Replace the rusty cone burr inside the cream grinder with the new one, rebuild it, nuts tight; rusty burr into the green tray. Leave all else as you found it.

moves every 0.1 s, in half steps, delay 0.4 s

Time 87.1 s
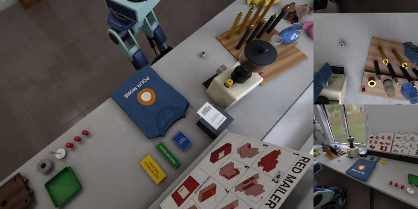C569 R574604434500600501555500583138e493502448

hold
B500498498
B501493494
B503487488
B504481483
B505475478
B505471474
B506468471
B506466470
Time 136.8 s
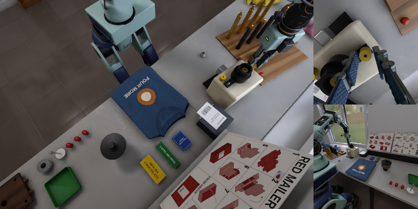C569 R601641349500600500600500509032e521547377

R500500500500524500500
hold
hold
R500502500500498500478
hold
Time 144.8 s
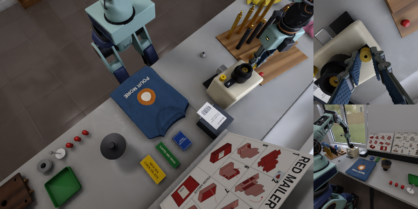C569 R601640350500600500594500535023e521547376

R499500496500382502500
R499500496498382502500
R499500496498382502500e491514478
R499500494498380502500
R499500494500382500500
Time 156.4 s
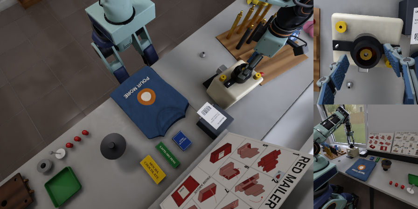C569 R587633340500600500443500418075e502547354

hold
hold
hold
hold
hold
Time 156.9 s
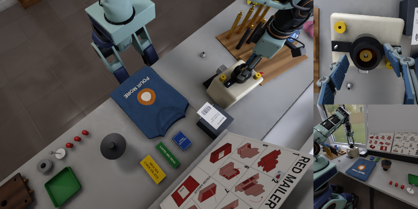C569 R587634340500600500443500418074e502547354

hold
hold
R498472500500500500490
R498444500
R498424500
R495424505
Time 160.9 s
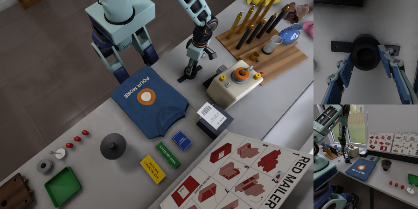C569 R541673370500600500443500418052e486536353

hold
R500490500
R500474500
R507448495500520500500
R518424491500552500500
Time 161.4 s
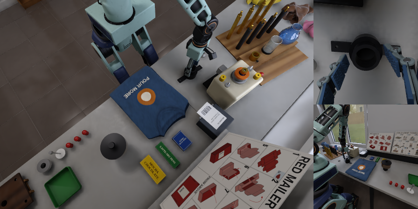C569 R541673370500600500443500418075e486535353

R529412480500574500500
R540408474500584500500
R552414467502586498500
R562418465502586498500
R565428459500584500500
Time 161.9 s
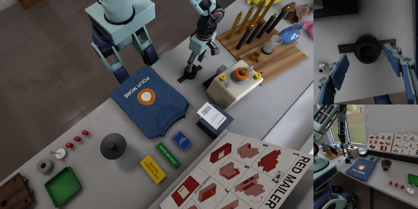C569 R543660368500600500424500435075e482529357

R569432456500586500500
R574442453500586500500
R579450447500586500500
R583468446500584498500
R583486448498580498500
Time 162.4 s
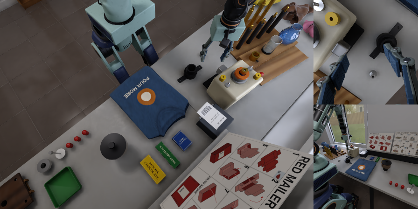C569 R559638358500600500401500510075e483522365

R572504454498572500500
R556520464498556500500
R534520477498536498500
R513510492
R502502498498502498500
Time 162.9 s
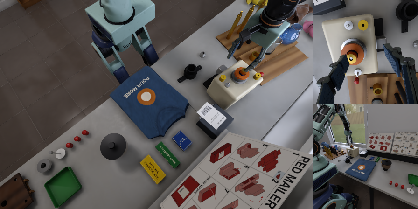C569 R581628344500600501437499578075e498530366

hold
hold
R498514500
R498534500e500512488
R498546498
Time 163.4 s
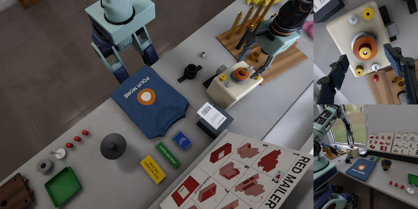C569 R587631340500600500456500590075e506538366

R501548496
R500540500
R500524500
R500512500
R500506500
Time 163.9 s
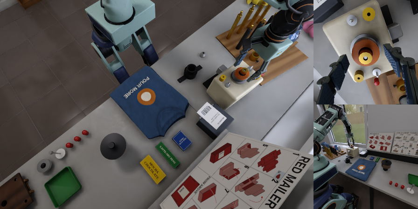C569 R587639340500600500456500590075e507540364

R500504500
R500502500500500500476
hold
hold
hold
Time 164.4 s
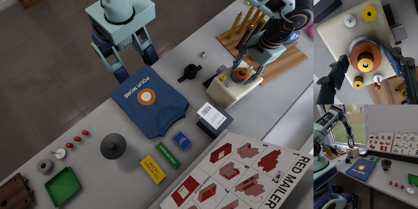C569 R587644340500600500456500590075e508542363

hold
hold
R500500500500500500492
hold
hold
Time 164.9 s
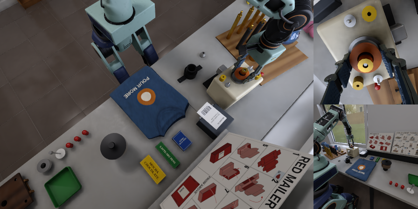C569 R587644340500600500456500590057e508542363

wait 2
R500466500
R498432500
R500406500
R497410508
R492444539500504500500
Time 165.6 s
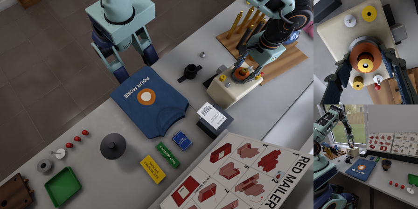C569 R587644340500600500456500590056e508542363

R484486576500506500500
R481520596498508502500
R481534596500508502500
R479542596502508500500
R479542594502508500500
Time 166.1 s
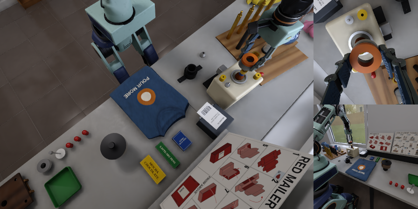C569 R586625343501600500457500590056e504534368

R479544594500508500500
R481548594500508500500
R480550590502508500500
R480548588502506500500e515500523
R480552592500508500500
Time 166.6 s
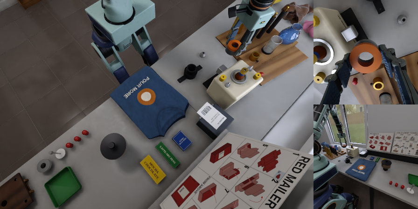C569 R580635372500600499465501594056e501525378

R482552588500508500500
R482554588502508500500
R481554586502508500500
R481556586500508500500
R483560586500508498500
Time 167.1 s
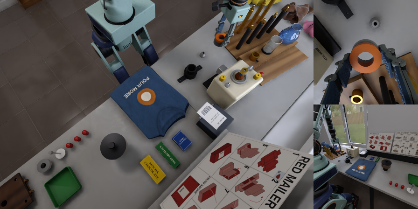C569 R574650397500600499472501596056e505524386

R483564582500508498500
R483566574500506500500
R489560557500506500500
R492552537502506500500
R496536516
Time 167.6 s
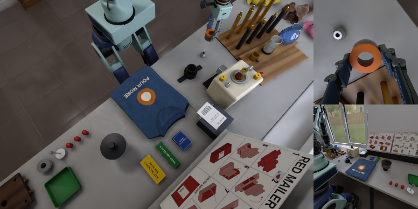C569 R569666420500600500480501598056e515527398

R499520504
R500510500
R500508500
hold
hold
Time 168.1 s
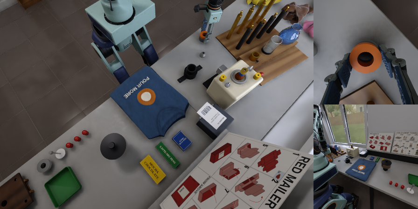C569 R566680431500600500484500599056e524536408

R500498500
hold
hold
hold
R500500500500500500517
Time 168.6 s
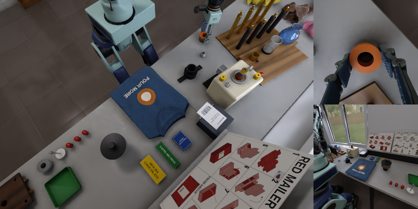C569 R566681431500600500484500599056e524537408

hold
hold
hold
R500490500
R498464500
R499438492500512500500
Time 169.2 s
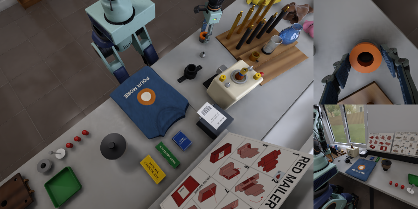C569 R566681431500600500484500599069e524537408

R507422471500544500500
R510420449500572500460
R513426431500582500460
R516434422500584500462
R519440418500584500500
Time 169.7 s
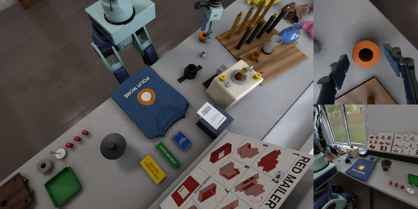C569 R566674430500600500488500599074e520532407

R519442414500584500500
R518444410500586500500
R518448410502584500500
R520452410500582500500
R521454406500584500500
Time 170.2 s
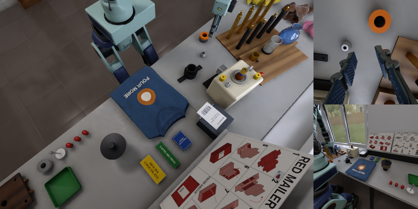C569 R570654412500600500558500581034e509521404

R520458410500582500500
R521458404500584500500
R520460408500582500500
R521462404500584502500
R521466404500582500500
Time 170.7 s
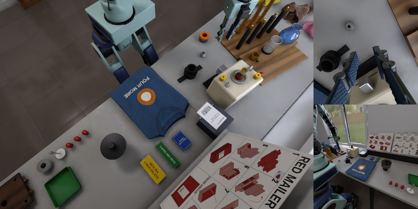C569 R576640387500600500599500515033e505519401

R521468404498582500500
R518468408498580500500
R519472416498572500500
R515480429498560500500
R511488453500542500500
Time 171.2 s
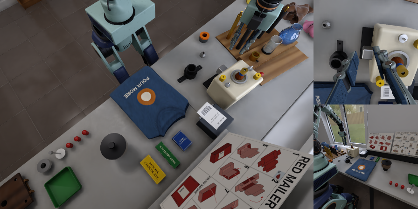C569 R582630364499600501584501445033e510524396

R505494479500520500500
R501498494
hold
R500500500
R500514498
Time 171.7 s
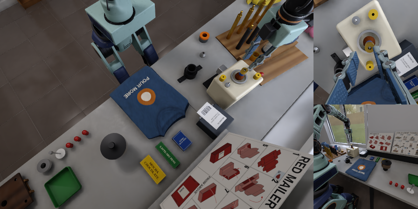C569 R587623341499600501530501405033e516533388

R501546496
R501566496
R500554498
R500526500
R498512500498500498500
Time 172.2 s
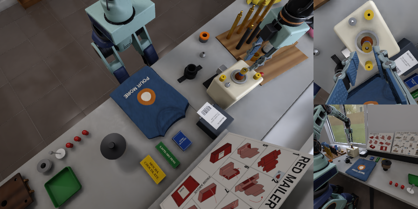C569 R587623340499600501528501404033e517533388

R500508500
hold
hold
R500500500500500500477
hold
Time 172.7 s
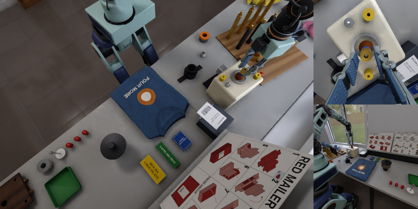C569 R587635339500600500528501404033e519536387

hold
hold
hold
hold
hold
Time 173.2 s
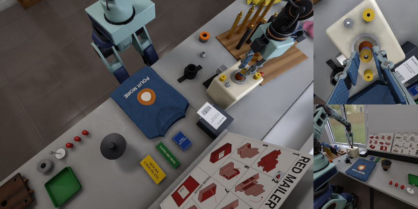C569 R587635339500600500528500404024e519536387

hold
R500498500500450500500
R500498500500400500500e486496474
R498498500500382500500
R498498498500384500500
R498498498500382502500
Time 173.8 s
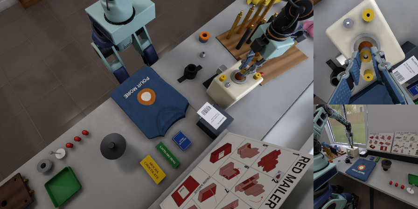C569 R587635339500600500528500404022e519536387

R500498498500384502500
R500498498500380502500
R501498496500382502500
R501498496500384502500
R501498496500382502500
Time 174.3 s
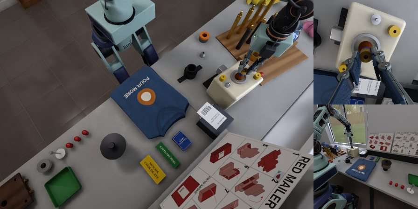C569 R587635339500600500597500474022e515535381

R501498496500384500500
R501498496500384500500
R501498496500384500500
R501498496500384500500e484508471
R501498496500384500500
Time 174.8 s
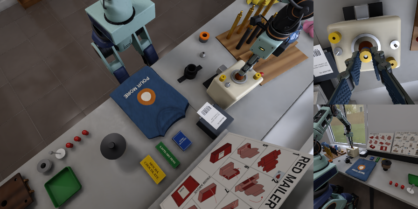C569 R587635340500600500565500576022e512536375

R501498496500382500500
R501498496500380500500
R501498496500382502500
R499498496498380502500
R499498496500382500500
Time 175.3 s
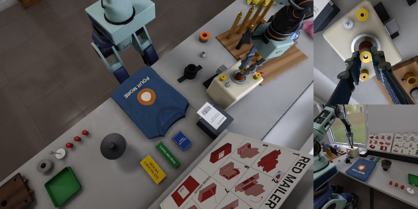C569 R587635340500600500462500593022e508537368

R499498496500384500500
R499498496500384502500e488520472
R499498494500382502500
R499498494500390500510
R497498493500430500500
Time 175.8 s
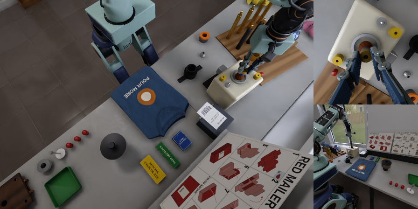C569 R587635340500600500400500505022e505540362

R497500495500476500500
R500502502
R500502502500508500500
R500500502500550500500
R500500502500594500500
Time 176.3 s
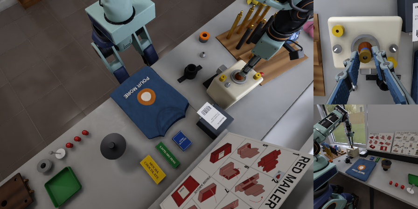C569 R587634339500600501438501422032e502545356

R502500502500614500500
R500500500500618500500
R500498500500618500500
R500500502500616498500
R502500500500618498500
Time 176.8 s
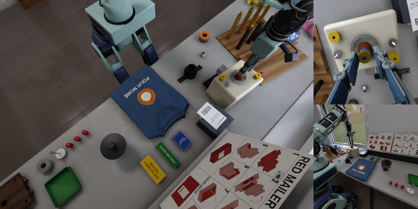C569 R587635339500600500415501448032e503543358

R500500500500618500500
R502498500500620500500
R500498502500618500500
R500500502500618500500
R500502500500618500500
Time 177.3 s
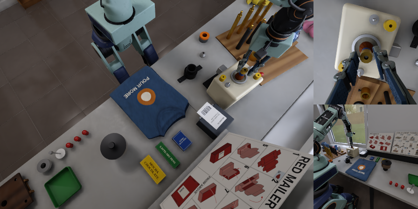C569 R587635339501600500415501553032e506539365

R502500500500618500500
R500500500500618500500
R500500502500618500500e509498518
R500500502500618498500
R500500500500618500500
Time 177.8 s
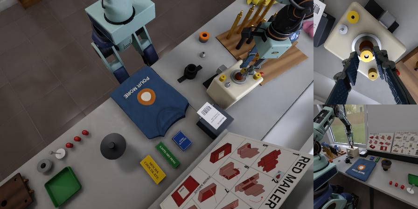C569 R587635339500600500511500599032e510536372

R500500502500620500500
R500502502500620500500
R500500500500616500500
R500500500500616500500
R500500500500608500500
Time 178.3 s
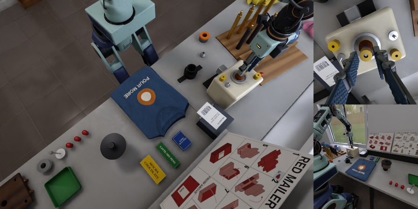C569 R587635339500600500594500534032e513536377

R500500500500568500500
R500500500500522500500
hold
hold
R500500500500500500477
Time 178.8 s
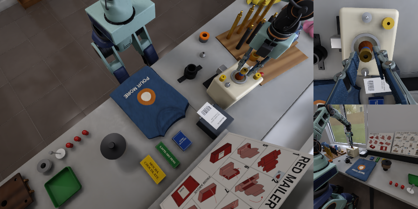C569 R587635339500600501572501431032e517536384

hold
hold
hold
hold
hold
R500500500498492500500
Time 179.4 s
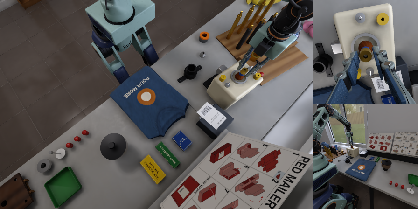C569 R587635339500600501565501424027e517536384

R500500500498450500500
R500500500500406500500
R500500500500384500500
R500500498500380500500
R500500498500384500500
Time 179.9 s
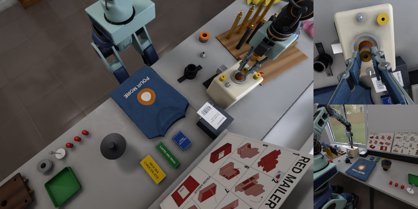C569 R587635339500600500567501425022e517536384

R500500498500382500500
R500500498500384502500
R500500498500382502500
R498500498500380502500
R499500496500382502500
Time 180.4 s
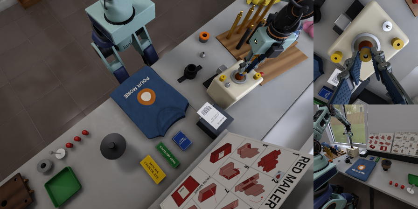C569 R587635339500600500598500518022e514535379

R499500496500382502500e484508469
R499500496500384502500
R499500496500380500500
R499500496500380500500
R499500496498382502500
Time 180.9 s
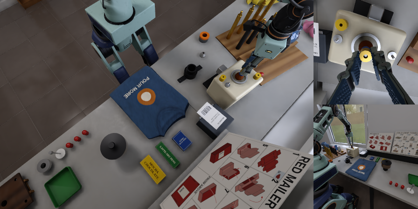C569 R587635340500600500527500596022e510536373

R499500494498384502500
R499500494500380502500
R499500494500380500500
R499500494500380500500
R499500494500384502500
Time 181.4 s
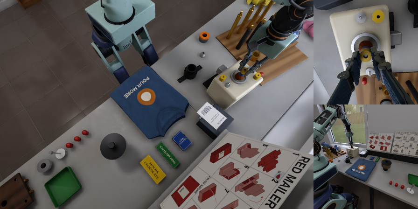C569 R587634340500600500426500567022e506538366

R499500494500382502500e488522474
R499500494498392500511
R499500494498432500500
hold
hold
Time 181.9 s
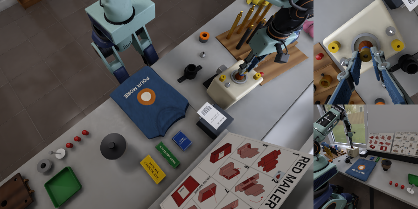C569 R587634340500600501408500462022e504542360

R500500502500508500500
R500500500500550500500
R500500500500594500500
R500500502500614498500
R500500502500616498500
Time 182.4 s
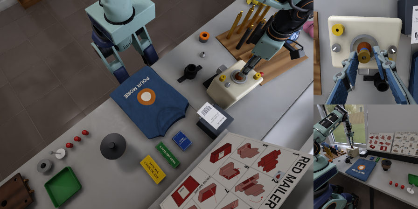C569 R587634339500600500439500421033e502544356

R500500500500618498500
R502500500500618498500
R500498500500618500500
R500498502500620500500
R502500502500618498500
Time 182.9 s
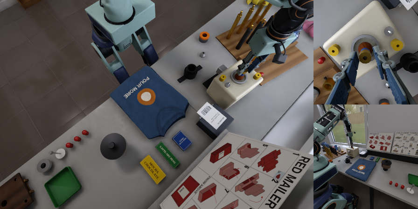C569 R587634339500600500401500490033e504541361

R500500500500616498500
R500500500500618500500
R500500500500616500500
R500500502500618498500
R500500502500618498500e510498516
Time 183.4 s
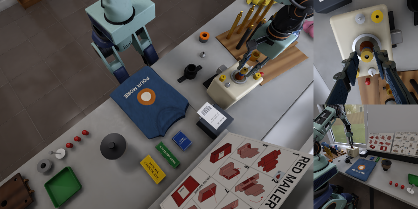C569 R587634339501600499447501585033e507537368

R500500502500618500500
R500500500500620500500
R502500502500618498500
R500500500500616498500
R500500500500618500500
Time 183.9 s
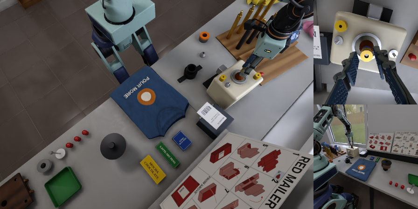C569 R587634339500600499553500585033e510536374

R500500500500620500500
R500502502500616500500
R500500500500608500500
R500500500500570500500
hold
